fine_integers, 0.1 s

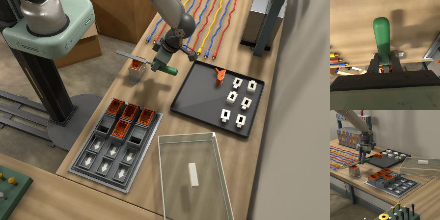R 503 -15 70, -41 0 -91, 1 -100 0, 26. Base. Camera 774 -690 814, -19 54 -82, 94 35 2
50280,-1550,6954,30714,109,-6535,2555,0,0,0

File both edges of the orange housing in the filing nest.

53050,-2753,6663,30755,102,-6233,1948,4,1,0
